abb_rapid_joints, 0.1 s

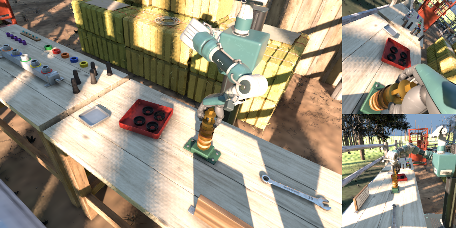R joints 114 -11 -111 61 110 -116 157, 522 97 180, 0 0 -100, -7 -100 0, 42, tips 17 19 124, 22 76 126, 4 76 125, -12 69 122, -28 71 109. Torso joints 585. Base. Camera 1125 300 731, -65 -40 -65, -56 83 5
MoveAbsJ [114.3,-11.5,-110.7,61.0,109.8,-115.8,157.1], vmax, fine, tool0;
g_MoveTo 42.0;
Set_thumb [17.0,18.7,124.3];
Set_index [21.8,75.7,125.6];
Set_middle [3.7,75.7,125.4];
Set_ring [-12.1,68.9,121.7];
Set_little [-28.0,71.1,109.4];
Set_torso [584.8];
Set_base [0.0,0.0,0.0];

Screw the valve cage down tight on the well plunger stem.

MoveAbsJ [113.7,-7.3,-105.7,70.5,99.3,-113.1,146.6], vmax, fine, tool0;
g_MoveTo 44.5;
Set_thumb [16.4,17.2,124.3];
Set_index [21.8,77.3,125.5];
Set_middle [3.7,76.9,125.2];
Set_ring [-12.1,71.4,121.7];
Set_little [-28.0,73.6,109.4];
Set_base [0.0,0.1,0.0];
